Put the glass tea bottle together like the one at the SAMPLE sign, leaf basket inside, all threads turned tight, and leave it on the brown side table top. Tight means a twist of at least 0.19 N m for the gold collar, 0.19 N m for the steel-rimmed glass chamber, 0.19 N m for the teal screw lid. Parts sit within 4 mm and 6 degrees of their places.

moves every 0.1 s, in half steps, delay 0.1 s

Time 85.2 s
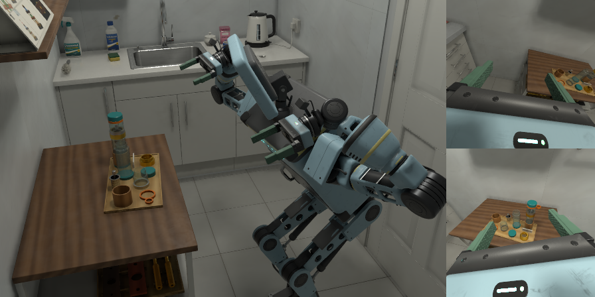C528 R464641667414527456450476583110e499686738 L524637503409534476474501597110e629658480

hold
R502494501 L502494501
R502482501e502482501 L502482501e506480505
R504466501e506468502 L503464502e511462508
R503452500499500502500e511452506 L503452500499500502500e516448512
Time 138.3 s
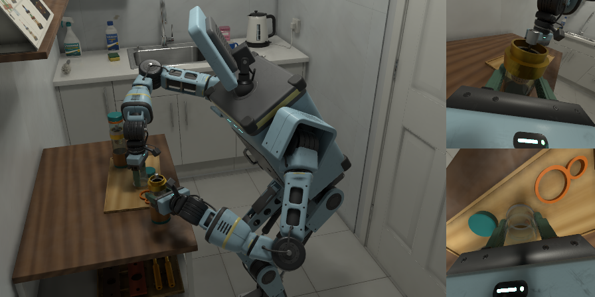C528 R419728610500600500486500401057e426644681 L441708559433516573574499568057e546718492

R498470499500486500500
R502442491499472502500
R509420482500460500500
R516406462502448501500e507458478
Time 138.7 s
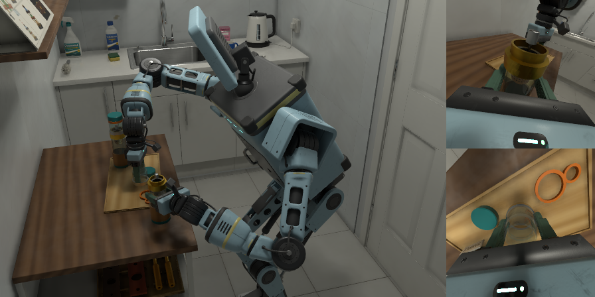C528 R419719608500600500501500400057e427639681 L441708559433516573574499568057e546718492

R522402444502442501500e507452458
R529408429500440500500e506456442
R534416423500440500500
R537424415500440500500
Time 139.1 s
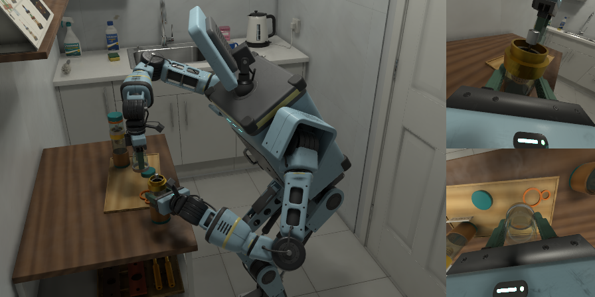C528 R424699596500600500543500409057e428630670 L441708559433516573574500568057e546718492

R539430409500440500500
R540438405500440500500e516478409
R541446403500442500500e522482406
R542454399500442500500e527490402
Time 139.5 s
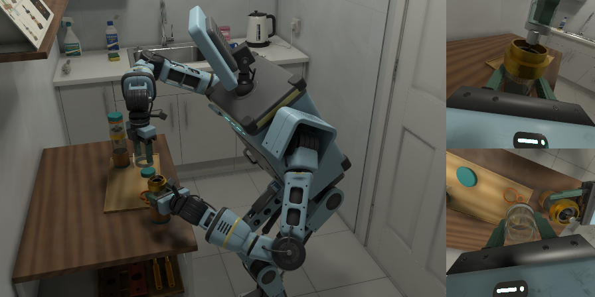C528 R433684576500600500578500437057e431626650 L441708559433516573574499568057e546718493

R542464399500442500500e531498400
R538482408499448502500e531506410
R533502424497458500500e526512429
R520516455497470500500
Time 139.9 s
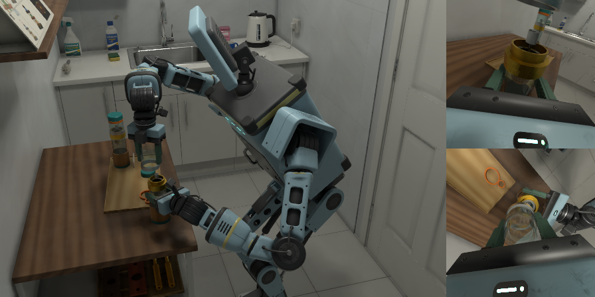C528 R442678555500600500596500473057e438627631 L441708559433516573574499568057e546718493

R507520478500480500500
R500514493
R500506500500498500500
hold
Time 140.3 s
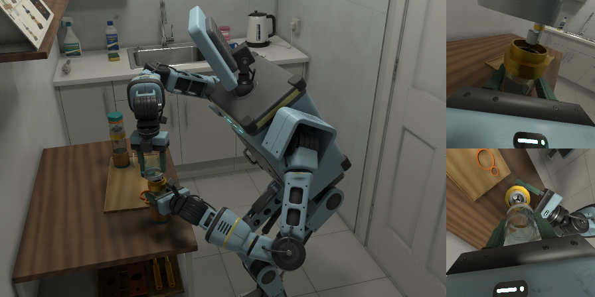C528 R444681551500600500599500485057e438629628 L441708559433516573574499568057e546718492

hold
R498500499
hold
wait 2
R500502510506500499500
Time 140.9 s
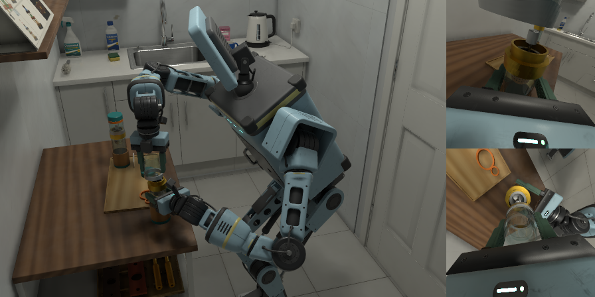C528 R443681551500600500599500485057e438629628 L441708559433516573574500568057e546718492

R503508520508500499500
R503518520511500498500
R501526516511500498500
R501524508508500499500
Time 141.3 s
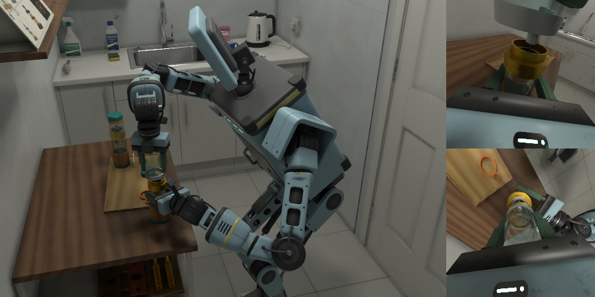C528 R444684554501600506599500485057e438630628 L441708559433516573574500568057e546718492

R501516506
R501510506503500500500
R501508506
R501506506
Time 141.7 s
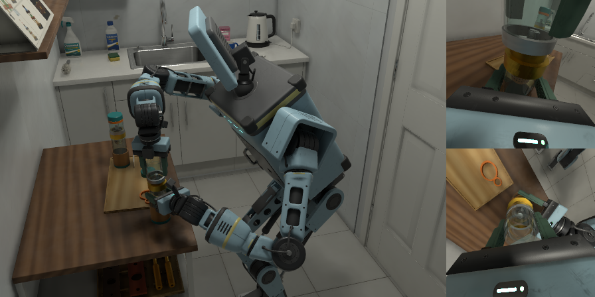C528 R444687556501600509599500485057e437631628 L441708559433516573574500568057e546718492

R500502507
R500500507
R501500506497500500500
R500502503494500501500
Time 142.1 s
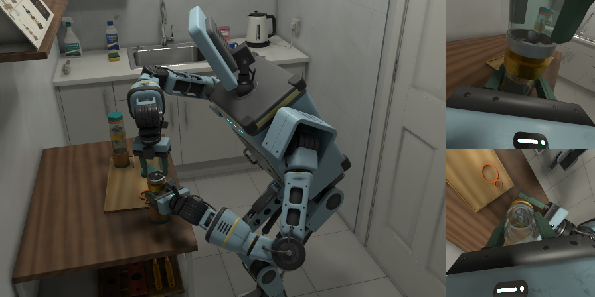C528 R444688557502600509599500485057e436631630 L441708559433516573574500568057e546718492

R499504502489500502500
R500506500489500502500
R498508499492500501500
hold
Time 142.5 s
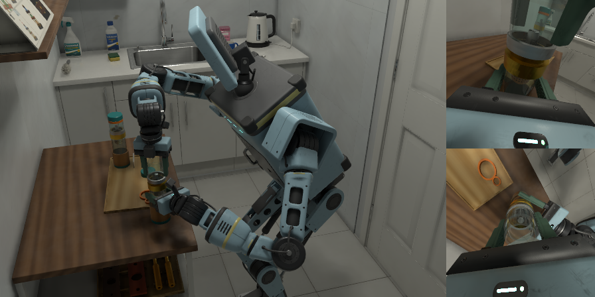C528 R444689558500600502599500485057e434632633 L441708559433516573574500568057e546718492

R498504499
hold
hold
R498502499499548502500e504488501
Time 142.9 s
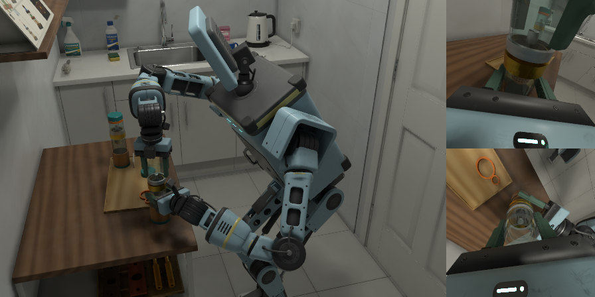C528 R444690557500600501599500485057e434632633 L441708559433516573574500568057e546718492

R498504499497596500500
R498504499497616500500e510472503
R498504499500618500500
R498504499500618500500
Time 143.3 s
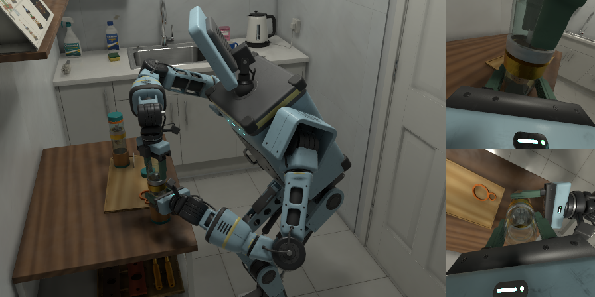C528 R444690557500600500559500420057e436627633 L441708559433516573574500568057e546718492

R498504499500616500500e514474498
R498504499500616500500
R498504499500618500500
R498504499500618500500e518472496
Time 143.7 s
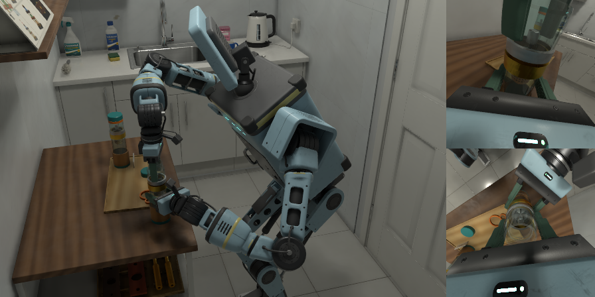C528 R444690557500600501477501403057e439622633 L441708559433516573574499568057e546718492

R498504499500618500500
R498504499500616500500e523470493
R498504499500616500500
R498504499500618500500
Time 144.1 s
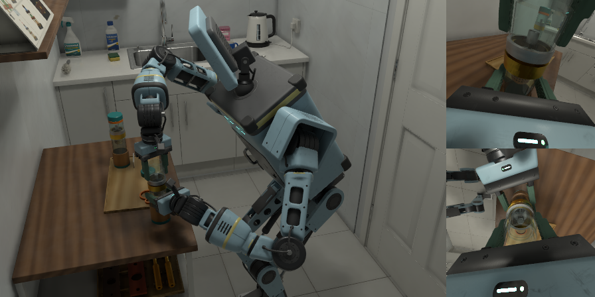C528 R444690557500600501411500455057e444615632 L441708559433516573574499568057e546718492

R498504499500618500500e530470487
R498504499500618500500
R498504499500618500500
R498504499500616500500e537472485
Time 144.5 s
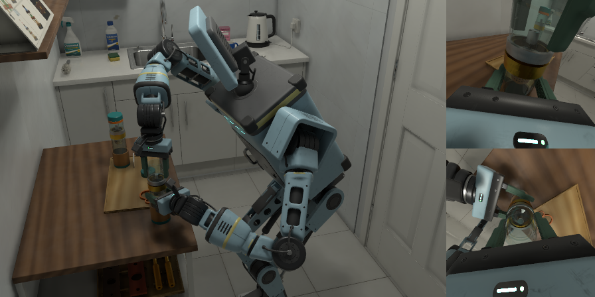C528 R444690557500600501408500540057e450609629 L441708559433516573574499568057e546718492

R497504498500616500500
R497504498500618500500
R497504498498618499500
R498504499500616500500e523486490
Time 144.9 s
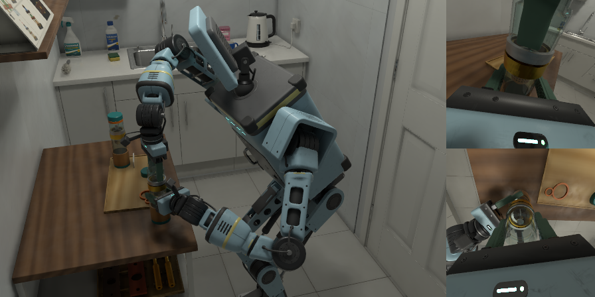C528 R444690557500600501472499596057e458604626 L441708559433516573574499568057e546718492

R498504499500616500500e508496496
R497504500498618499500e499500502
R497504500498610499510e499500502
R498504499500570500508
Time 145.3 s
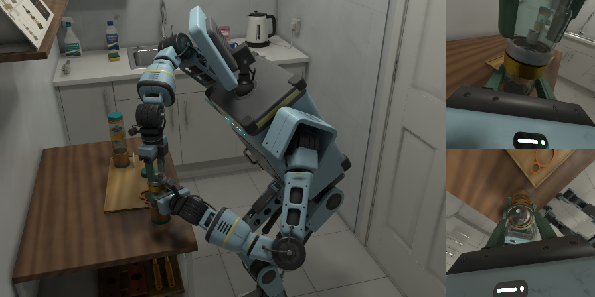C528 R444690558500600501553499585065e460603626 L441708559433516573574500568057e546718492

Re497502500
hold
R499500502498492499500
R500502500498450499500e450530522
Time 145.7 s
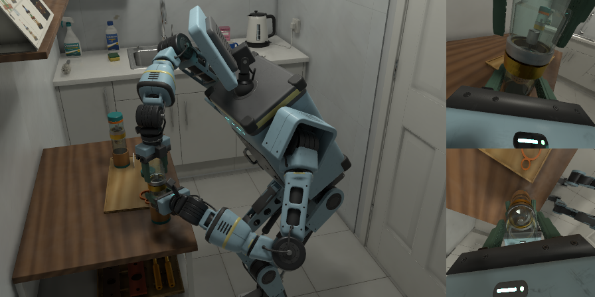C528 R444691557500600500561499579065e459603626 L441708559433516573574500568057e546718492

R500502500500406500500e407570537
R497500500500386500500e403588534
R494498501500384500500
R497500500499384502500
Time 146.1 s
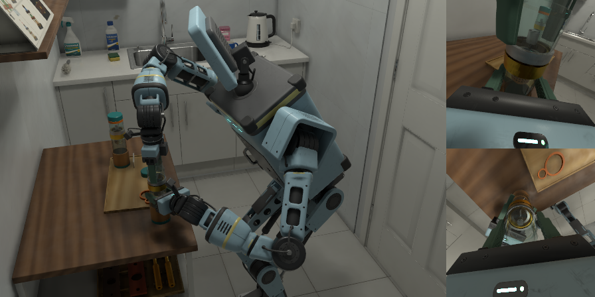C528 R444691557501600501488499599065e442618632 L441708559433516573574500568057e546718492

R500502500500382500500
R500502500500382500500
R498500499500382500500
R500500500500382500500
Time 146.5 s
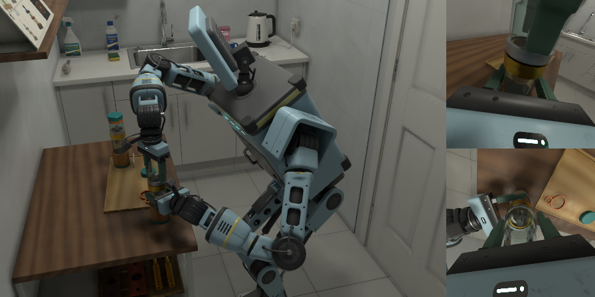C528 R444691557500600501416500554065e437625633 L441708559433516573574500568057e546718492

R500500500500382500500
R500502500500382500500e490520503
R500502500500382500500
R500500500500380500500
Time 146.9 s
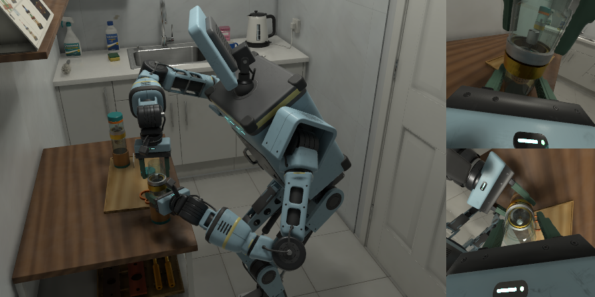C528 R444691557500600501405500469065e435630633 L441708559433516573574500568057e546718492

R500502500500380500500
R498500499500382500500e494516501
R498500499500382500500
R498500499500382500500
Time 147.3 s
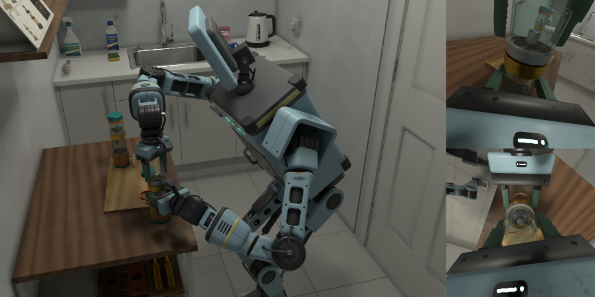C528 R444691557500600501464501407065e433634633 L441708559433516573574500568057e546718492

R500502500500382500500
R500500500500382500500
R500500500500390500500e496512502
R500502500500430500500
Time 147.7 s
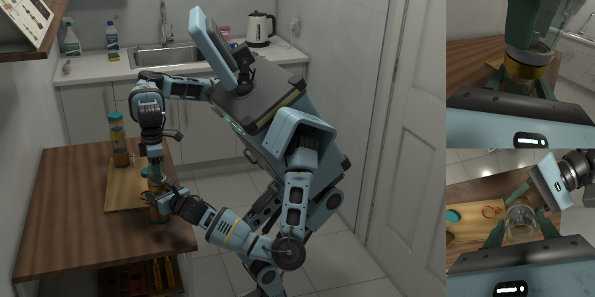C528 R444691557500600500547500412065e432639633 L441708559433516573574500568057e546718492

R500502500500474500500
hold
hold
R498498499500502500480
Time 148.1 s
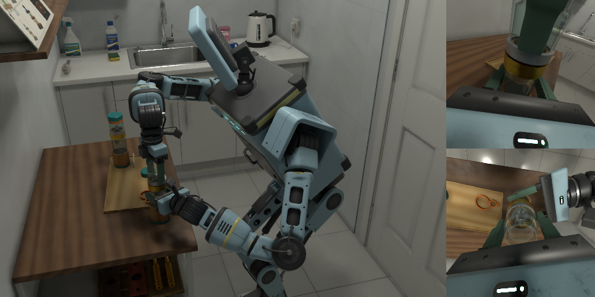C528 R444691557500600500557500418065e432639633 L441708559433516573574499568057e546718492

R498496499498510499500
R500498500498548499500
R500498500500590500500
R500498500500610500500e506478502
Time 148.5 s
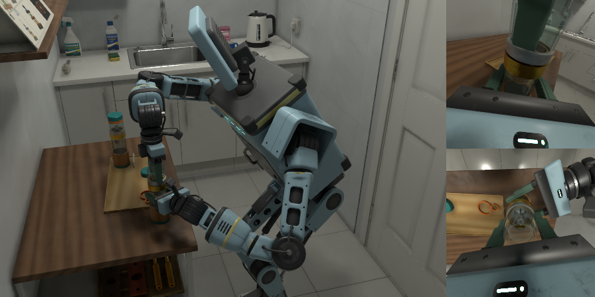C528 R444691557500600500525500403057e432638633 L441708559433516573574500567057e546718492

R498498499498614499500
R500498500498614499500
R498498499498614499500
R500498497498614499500e507480500
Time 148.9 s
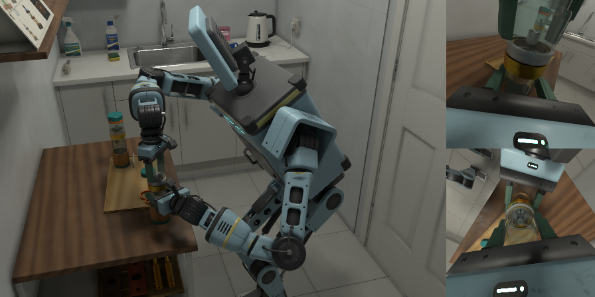C528 R444691558500600501444501417057e433634634 L441708559433516573574499567057e546718492

R500498497500614500500
R500498497499614502500
R500498497497614500500e510474500
R498498496499614502500
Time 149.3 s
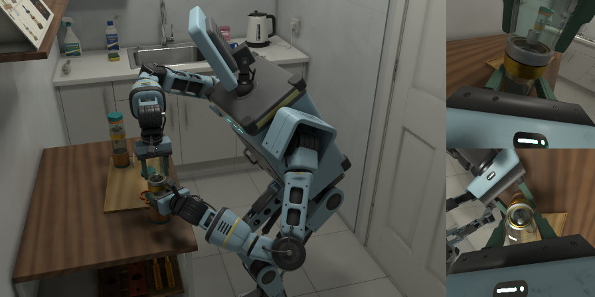C528 R444691558500600501401500487057e435629633 L441708559433516573574499568057e546718492

R497498498499614502500
R497498498499614502500e513474500
R497498498500614500500
R497498498500614500500
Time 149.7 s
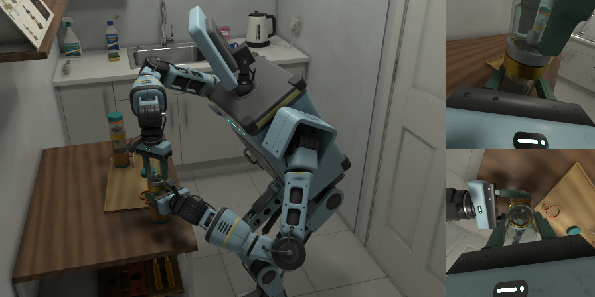C528 R445691557501600501425500566057e438624633 L441708559433516573574499568057e546718492

R497498498500614500500e518470496
R497498498500614500500
R497498498500612500500
R496498499500598500500e511484498
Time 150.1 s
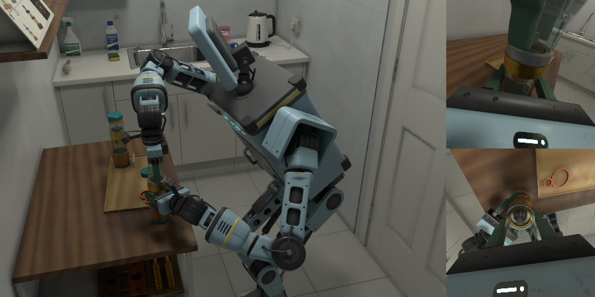C528 R445691557501600501499499600057e442619632 L441708559433516573574499568057e546718492

R496498499500582500500e503496500
R496498499500562500500
R496498499500546500500
R497498500500534500500e498502499
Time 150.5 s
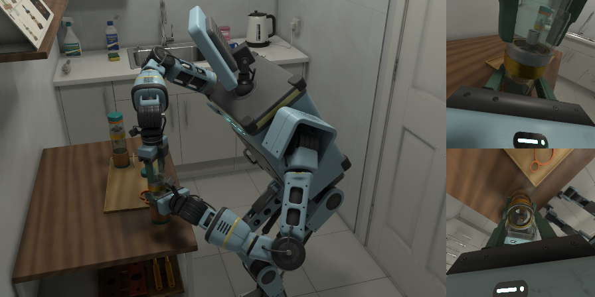C528 R445691557501600500545499589057e443617632 L441708559434516573574499567057e546718492

R497498500500524500500e490512503
R497498500500514500500
hold
hold
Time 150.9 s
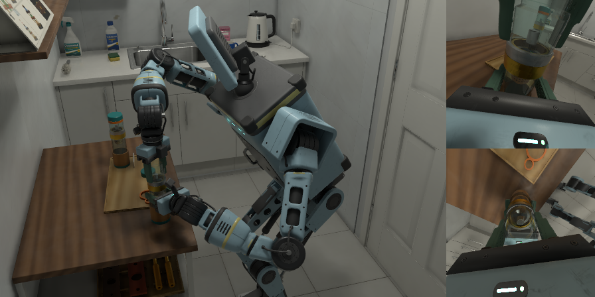C528 R445691557500600500554499584057e441619632 L441708559434516573574499567057e546718492

R497498500500502500511
hold
hold
hold
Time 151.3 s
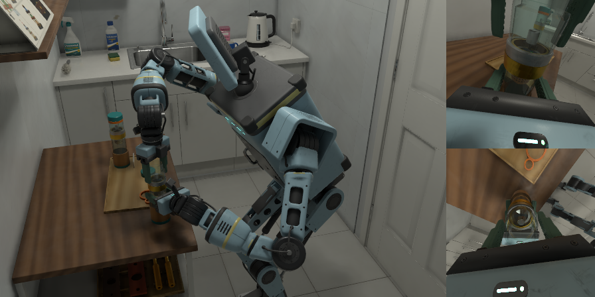C528 R444691557500600500555500583068e441619632 L441708559433516573574500567057e546718492

R497498500500498500500
R499486502500490500500
R500472500500480500500
R496458499500472500500
R486454502500466500500
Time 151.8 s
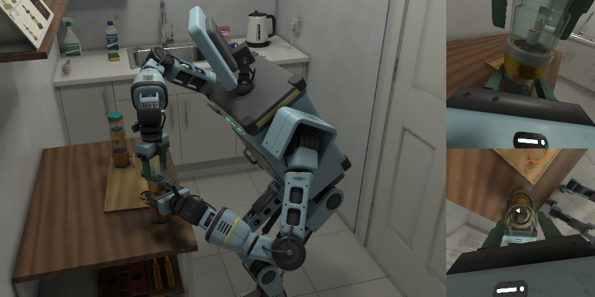C528 R444687557500600500546500589068e442618633 L441708559433516573574500568057e546718492

R464470508500458500500
R439496517500450500500
R422530533500438500500
R417554550500426500500
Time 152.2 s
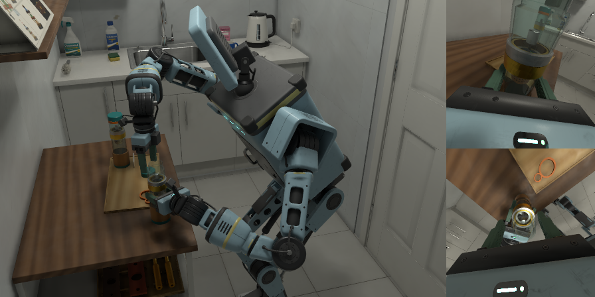C528 R435682560500600500514500599068e437622638 L441708559433516573574500568057e546718492

R433574567502418501500
R458586578500416503500
R484590583499416502500
R504590584500418500500e473542578
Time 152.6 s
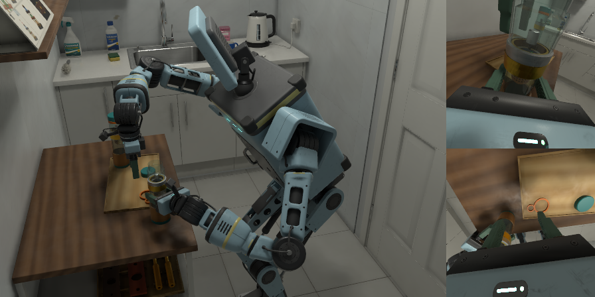C528 R423699575500600500455500589068e428633653 L441708559433516573574500568057e546718492

R519586575500424500500e482536567
R524578561500432500500
R518560539500450500500
R508538519500470500500
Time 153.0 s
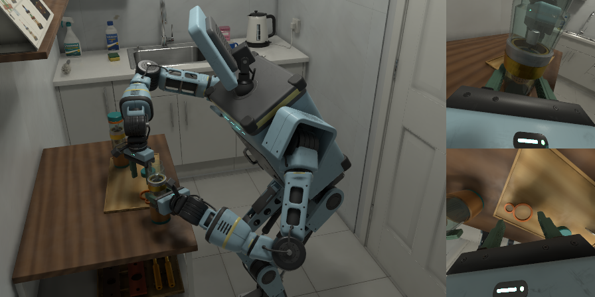C528 R427716590500600500416500554068e425641664 L441708559433516573574500568057e546718492

R504518505500486500500
R502506501
hold
hold
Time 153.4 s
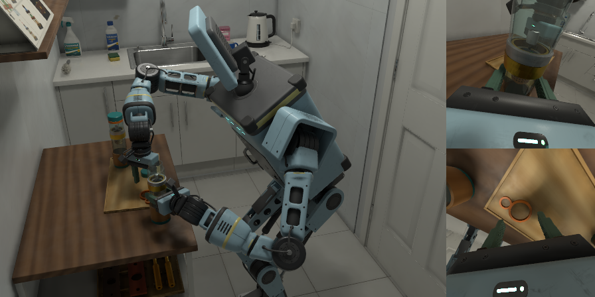C528 R427720591500600500411500545068e425642665 L441708559433516573574500568057e546718492

hold
R500514500
R502528501502500501500
R502544501
R501550498
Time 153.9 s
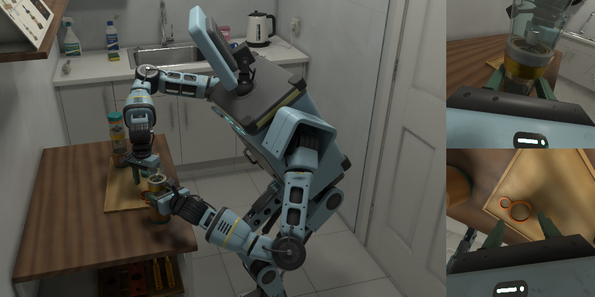C528 R428724591500600501411499545068e424645664 L441708559433516573574500568057e546718492

R500544500
R500530500
R500514500
R500504500
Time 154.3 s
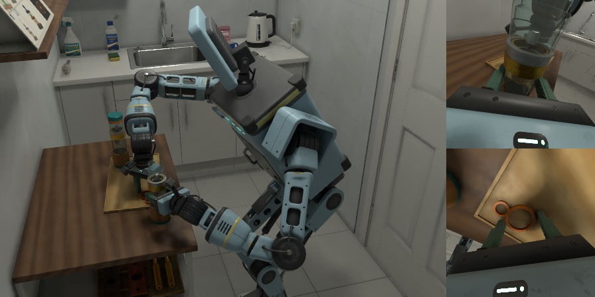C528 R428732591500600501411499545068e423649663 L441708559433516573574500568057e546718492

hold
R500500500500500500482
hold
hold
hold
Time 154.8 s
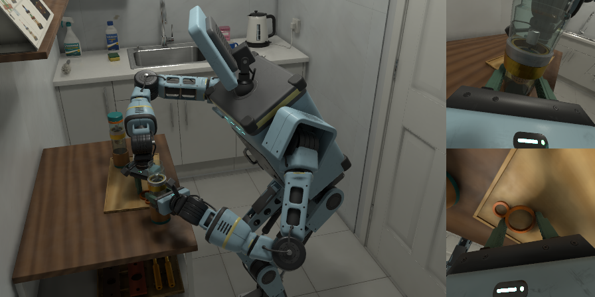C528 R428732591500600501411499545059e423649663 L441708559433516573574500568057e546718492

hold
hold
R498486499500484500500e500488500
R498468499500466500500e504476505
R500442500500442500500
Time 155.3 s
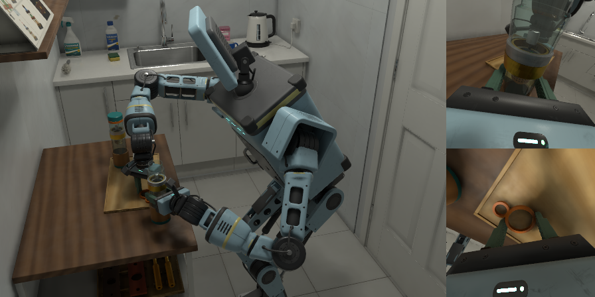C528 R428729591499600500406499534059e424646663 L441708559433516573574500568057e546718492

R501424498501420498500
R502414494501410498500
R503412492500408500500
R503410490500406500500e509464502
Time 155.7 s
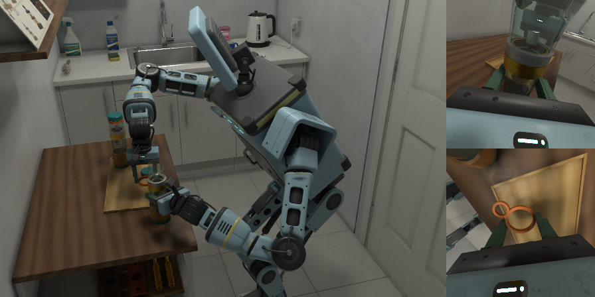C528 R428711590500600500404500472059e425640665 L441708559433516573574500568057e546718492

R505412484500406500500e509466492
R508414476500406500500e508472486
R511418473502406501500e510472477
R513420467502406501500
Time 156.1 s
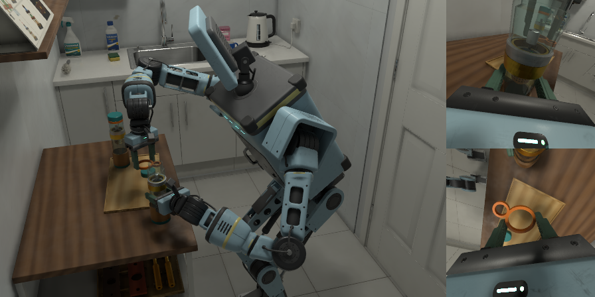C528 R430692586500600500445500416059e427633663 L441708559433516573574500568057e546718492

R516424459500406500500
R518432451500406500500
R521440443500406500500
R527452432502406501500e520486427
